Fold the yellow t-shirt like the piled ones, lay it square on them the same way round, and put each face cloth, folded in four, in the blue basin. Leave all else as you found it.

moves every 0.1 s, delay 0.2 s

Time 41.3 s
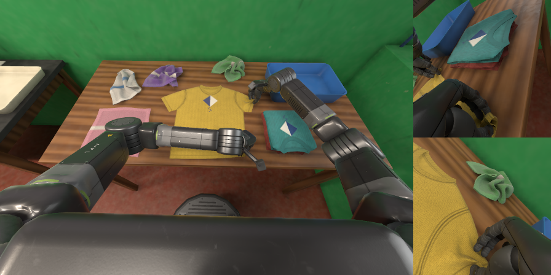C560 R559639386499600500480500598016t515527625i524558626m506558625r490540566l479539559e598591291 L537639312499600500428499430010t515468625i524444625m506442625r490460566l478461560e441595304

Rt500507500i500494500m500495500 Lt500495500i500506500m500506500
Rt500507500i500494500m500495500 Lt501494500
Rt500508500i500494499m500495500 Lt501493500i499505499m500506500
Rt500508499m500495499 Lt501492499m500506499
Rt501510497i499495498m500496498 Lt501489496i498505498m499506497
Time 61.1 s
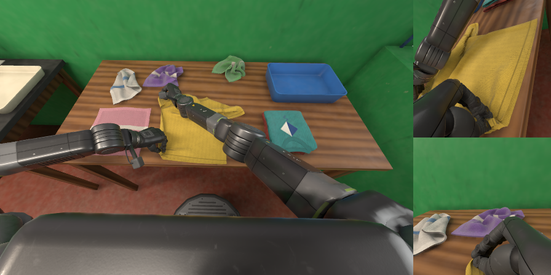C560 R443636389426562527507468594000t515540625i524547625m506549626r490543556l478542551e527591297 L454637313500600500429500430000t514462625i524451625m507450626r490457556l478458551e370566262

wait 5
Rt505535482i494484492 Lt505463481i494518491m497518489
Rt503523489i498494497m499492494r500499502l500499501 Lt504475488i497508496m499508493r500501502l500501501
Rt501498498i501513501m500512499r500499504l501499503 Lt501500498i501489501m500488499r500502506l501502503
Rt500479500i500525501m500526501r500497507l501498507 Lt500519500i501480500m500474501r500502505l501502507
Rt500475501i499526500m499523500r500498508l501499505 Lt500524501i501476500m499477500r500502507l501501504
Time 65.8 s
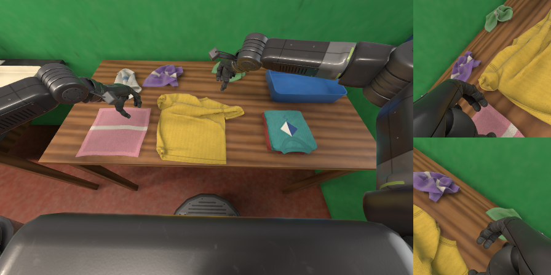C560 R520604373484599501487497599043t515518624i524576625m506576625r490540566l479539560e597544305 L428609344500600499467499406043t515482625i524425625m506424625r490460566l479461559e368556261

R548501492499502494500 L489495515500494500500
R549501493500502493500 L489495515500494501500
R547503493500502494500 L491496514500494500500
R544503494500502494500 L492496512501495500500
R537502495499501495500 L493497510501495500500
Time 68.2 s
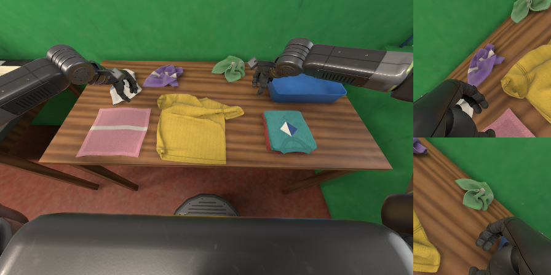C560 R551608370499600500499500600032t516523624i524570626m506570625r490540566l479539560e611543295 L426608363500600500484500401032t515477625i524429625m506430625r490460566l479461559e374559276

R470509506500510500500t500506499i500496499m500497499l500500499e469502523 L535509531501497500500t500498500i500501500m500501500r500499500l500501500
R469510506500511500500t501514497i499492499m500493498r500500498l500500498 L535510530501496500500t500492498i500504499m500504498r500500498l500500499
R467511506500511500500t500501500i500499500m500499500r499500500l500501500 L535511529501496500500t499507502i501499501m500498501r500500501l500500501
R466514507500512500500t499495501i500503501m500502501r500500501l500500501 L535513528500496500500l500500501
R465517508500513500500 L535517526500496500500r500500501
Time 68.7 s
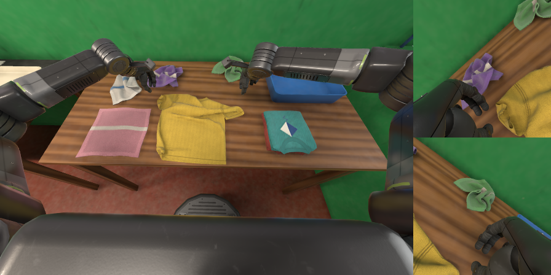C560 R536613374500600500517500599013t516535622i523563624m506564624r490540565l479539558e596545305 L442613378500600500490500401019t515468623i524433625m506434624r490460565l479461558e389563293

R465520507501513500500t500495501 L534520525501496500500
R465522507501513500500e453515516 L532522523501496500500
R469522506501511500500m500501500 L527522519501496500500
R475518505500509500500 L522518513501497500500
R482514502500506500500 L516513509501498501500
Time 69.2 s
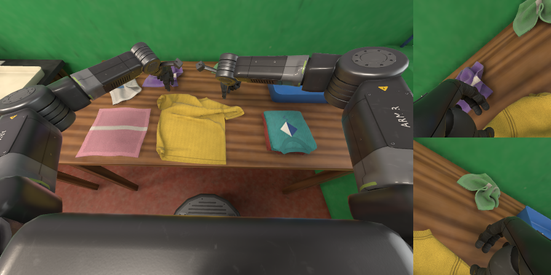C560 R519623377500600500538500593027t515526624i523568626m506568625r490540566l479539560e575552313 L458623391500600499497499400027t515474625i524432626m506432625r490460566l479461560e407568305

R490506501500504500500 L509506504
L504502501500499500500
hold
hold
hold
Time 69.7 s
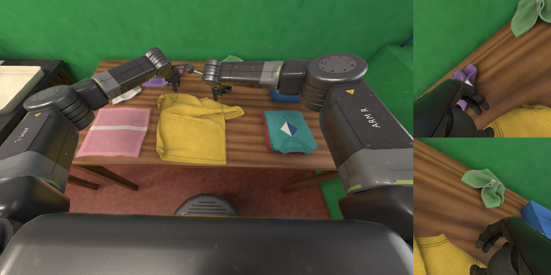C560 R514627378500600500543500590027t515526624i523568626m506568625r490540566l479539560e567556314 L463627394500600500499500400027t515474625i524432626m506432625r490460566l479461560e413570307

hold
hold
R502499499
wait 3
R502501498501498500500 L500501499
R504504497501497500500 L499503499
R507508496500495500500 L498508499
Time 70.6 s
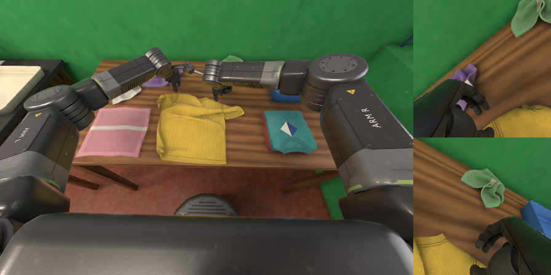C560 R514627378500600500543500590027t515526624i523568626m506568625r490540566l479539560e568556314 L463627393500600500499500400027t515474625i524432626m506432625r490460566l479461560e413570307

R508511495500493500500 L498511499
R507514495500492500500 L499514499e502504499
R505516497500494500500 L500515499
R502516498500496500500 L500515499
R502516499 L500516499
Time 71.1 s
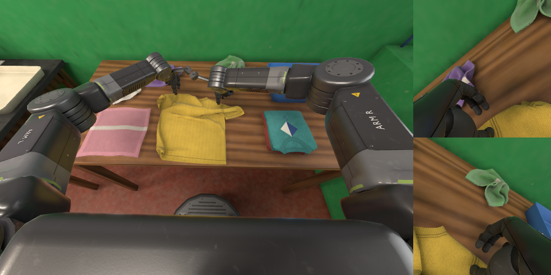C560 R517632377500600500534500594027t515526624i523568626m506568625r490540566l479539560e573558313 L461632393500600499499499400027t515474625i524432626m506432625r490460566l479461560e413572307

R501512499e497505500 L500513499
R500508499 L501508499
R500503499
hold
hold
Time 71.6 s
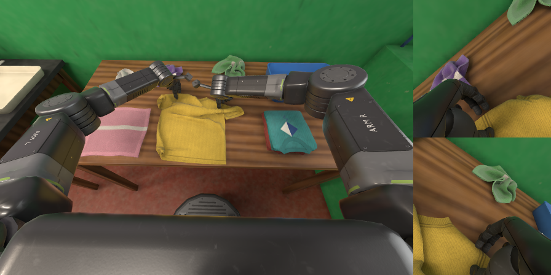C560 R517639377500600500531500595027t515526624i523568626m506568625r490540566l479539560e572561313 L461639394500600500499500400027t515474625i524432626m506432625r490460566l479461560e414575306

L501500499
hold
Rt500499500
Rt500502500i500497500m500498500 Lt501496500i500504500m500502500
Rt500504500i500494500m500495500 Lt501494500i500506500m500505500
Lt501494500i500506500
Rt500504500i500494500m500495500 Lt500494500i500506500m500505500
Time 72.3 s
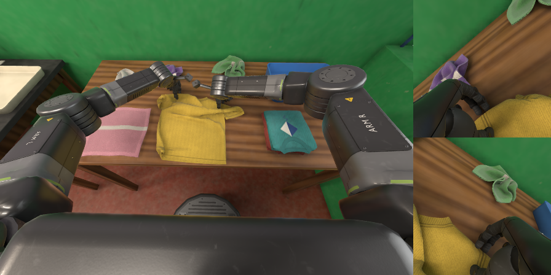C560 R517639377500600500531500595024t515527624i523565626m506566625r490540566l479539560e572561313 L462639394500600499499499400022t515472625i524435626m506434625r490460566l479461560e414575307

Rt500504500i500494500m500495500 Lt500495500i500506500m500505500
Rt500504500i500494500m500495500 Lt500495500i500506500m500505500
Rt500505500i500494500m500495500 Lt500494500i499507500m500505500
Rt500505500i500493500m500495500 Lt500494500i499507500m500505500
Rt500505500i500493499m500495500 Lt500494499i500507499m500505500
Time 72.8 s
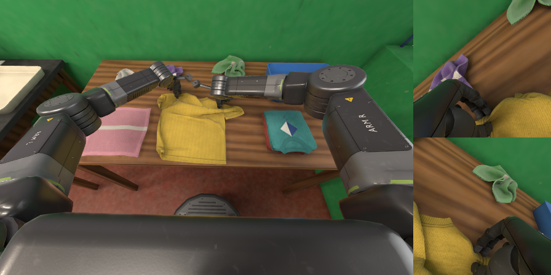C560 R517639377500600500531500595012t515531625i524556626m506559625r490540566l479539560e572561313 L462639394500600499499499400007t515465625i524444626m506441625r490460566l479461560e415575307

Rt500506500i500493499m500495500 Lt500493499i500508498m500505500
Rt500506500i500494499m500495500 Lt501493499m500505500
Rt501507500m500495500 Lm500506500
Rt501508499m500495500 Lt501498499m500506499
Rt501510497i499496498m499496498 Lt501496499m500503499
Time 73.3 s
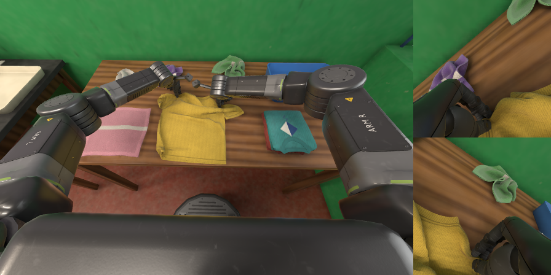C560 R517638377500600500531500595000t514535626i524548625m507552626r490540566l479539560e572561313 L462639394500600500499500400000t514461625i525450626m506447626r490460566l479461560e415575307

Rt503524491i496490496m499490494r500500498l500500498 Lt502482494i497509497m499507496r500500499l500500499
Rt504536483i494485493m498484490r500500497 Lt504469487i494514494m499513492r500500497l501500497
Rt505539480i493484492m498483490l501500497 Lt505461480i493518491m498517489
Rr500500497 Li492516492r500500497l501499497
Rr500500497l501501497 Lr500500497l501499497
hold
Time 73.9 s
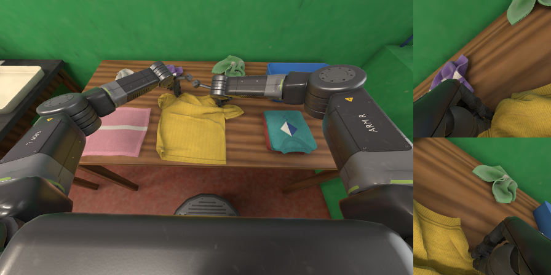C560 R517639377500600500531500595000t514538625i524546624m506550625r491540563l479539557e572561313 L462639394500600500499500400000t514459625i525453625m504450625r490460563l479461557e415575307

Rr500500497l500500498 Lr500500497l500500498
Rr500500497l500500498 Lr500500497l500500498
Rl500500498 Ll500500498
Rr499501498l500501498 Lr500499497l500499498
R502498499l500501498 L500496499
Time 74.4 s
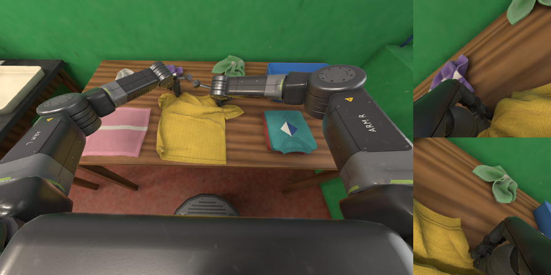C560 R517639377500600500531500595000t514538625i524545624m506550625r491540559l479540554e572561313 L462639394500600500499500400000t514458624i525452625m506450625r490460559l479460553e414575307

R503493500500499500500r499501499 L500492498
R505485502500498500500i493486493r500501499l500501499 L500484497501499500500r499499499l500499499
R507477503500497500500 L501477496501498500500
R509473503500496500500r500501499 L501472495r500499499
R509472503500496501500r500501499 L501471495500498500500r500498499
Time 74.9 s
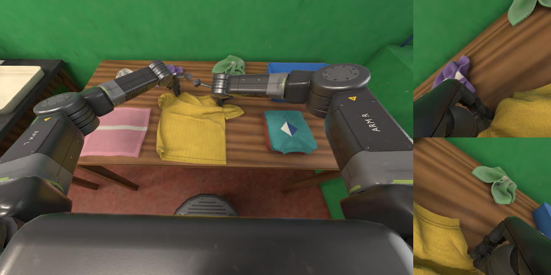C560 R518635377500600500530500596000t514539625i524545624m506550625r490541557l478541551e575558312 L461635393500600500500500400000t514458624i525452625m506450625r490459557l478459551e412573306

R509472504500496501500e511483498 L500472496500498500500e496485502
R508472504500496500500t506537481r500502499 L501473496500498500500
R507478503500497500500 L500477496
R505485501500498500500 L500484497500499500500
R503491500 L500490498
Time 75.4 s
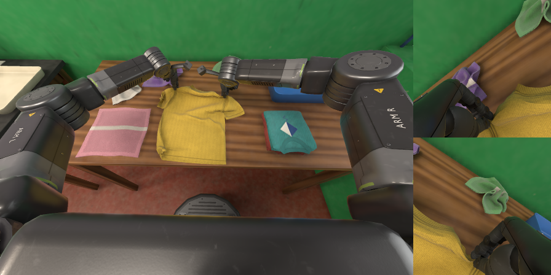C560 R522622380500600500523500597000t514539625i524545624m506550626r490543556l478542551e580551312 L462623391500600500503500400000t514458624i525452625m506450625r490457556l478458551e409568306

hold
hold
hold
hold
hold
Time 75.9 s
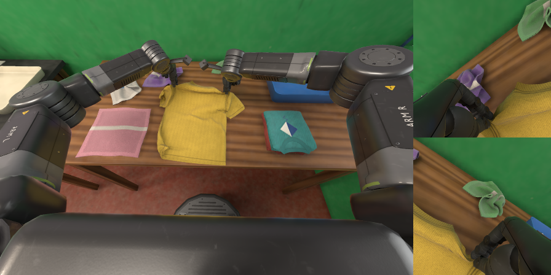C560 R523620380500600500522500598000t514539625i524545624m506550626r490543556l478542551e581550311 L461619391500600500504500400000t514458624i525452625m506450625r490457556l478458551e409567306

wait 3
R501494497500499500500 L500495495
R502489494500498500500 L500489490
R504482491500497500500 L500482484
R505478487500496500500 L500477480
R505474485500496500500e514483494 L500474476
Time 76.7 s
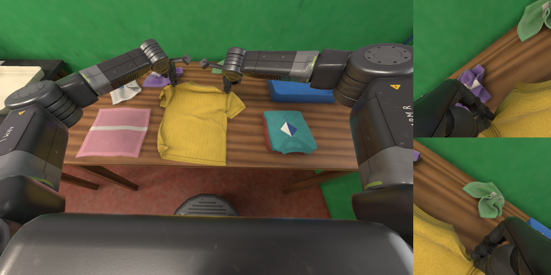C560 R524616378500600500519500598000t514539625i524545624m506550626r490543556l478542551e583548310 L461616387500600500504500400000t514458624i525452625m506450625r490457556l478458551e407566305

R505472483500495500500 L500472474
R505470482500495500500 L500471473499501500500
R505470481500495500500 L499470472e486485493
R504471480500496500500 L500471472
R504471479500496500500 L500471472500501501500
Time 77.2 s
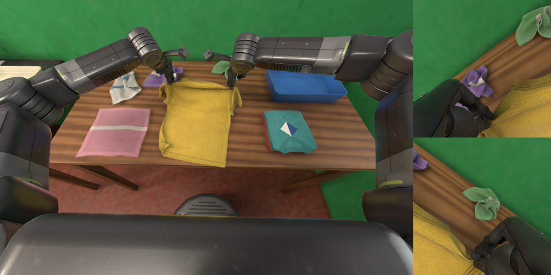C560 R526603371500600501512499599000t514539625i524545624m506550626r490543556l478542551e592540307 L461603375500600500503500400000t514458624i525452625m506450625r490457556l478458551e399560302

R503471478500497500500 L500472472
R503472478499498500500 L499471472
R502472477499498500500e508483491 L500471471
R503472477e509483490 L500472471499501500500
R502472476500499500500e510483489 L500472471
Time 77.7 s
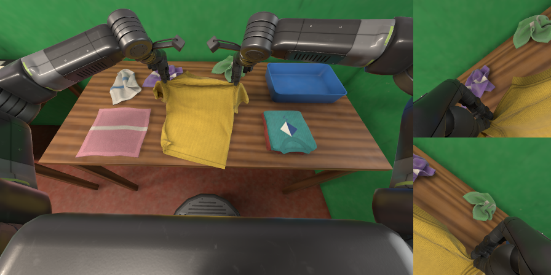C560 R527589360500600500507500600000t514539625i524545624m506550626r490543556l478542551e598533302 L461589362500600500502500400000t514458624i525452625m506450625r490457556l478458551e393554298

R503472475500499500500 L500471472500501500500
R502472474 L501472472
R502472473500499500500 L501473471
R502472473 L500472471e495484495
R502472472500498499500 L500472471499501500500e496483495
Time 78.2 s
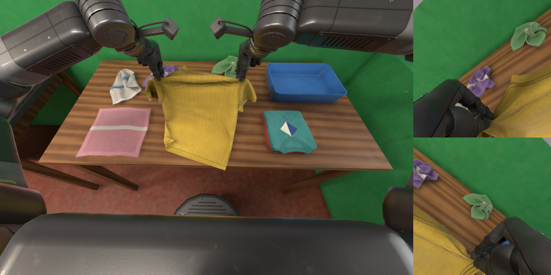C560 R528575348499600501505499600000t514539625i524545624m506550626r490543556l478542551e603525296 L461575348500600501501501400000t514458624i525452625m506450625r490457556l478458551e390548296

R501472471 L500472471e497482495
R501472470 L500472470e498484496
R501473470499499500500 L500473470500501500500
R501474469e502493493 L501473471e498481494
R500475471499498500500e504485488 L501475473e498475491
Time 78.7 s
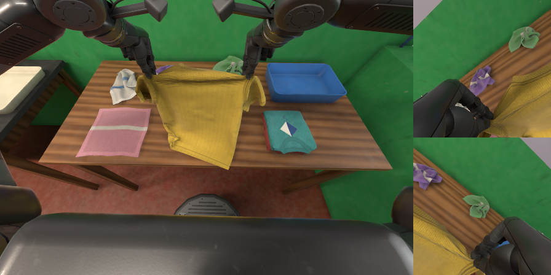C560 R529562334500600501503499600000t514539625i524545624m506550626r490543556l478542551e606518291 L461562334500600500500500400000t514458624i525452625m506450625r490457556l478458551e388540293

R500478473 L501478475e498473490
R501482478500499500500 L500482480e497478490
R501487483 L500487485e498484492
R500492491 L500492492
hold
